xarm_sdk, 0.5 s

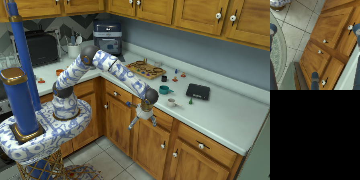R 322 -372 100, 22 41 -89, 97 -3 23, 142, tips 0 -82 147, 71 41 147, -71 41 147. Base. Camera -323 -980 795, 60 62 -50, 74 -68 4
arm.set_servo_cartesian([321.7, -372.4, 100.5, 165.3, -23.6, 94.5])
arm.set_gripper_position(850)
arm.move_thumb(0.0, -81.9, 146.7)
arm.move_index(70.7, 40.8, 146.7)
arm.move_middle(-70.7, 40.8, 146.7)
base.move(0.0, 0.0, 0.0)

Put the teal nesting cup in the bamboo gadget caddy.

arm.set_servo_cartesian([321.5, -372.2, 100.7, 165.3, -23.6, 94.5])
arm.move_thumb(0.0, -81.8, 146.7)
arm.move_index(70.7, 40.8, 146.8)
arm.move_middle(-70.7, 40.8, 146.8)
base.move(111.4, 11.1, 7.4)
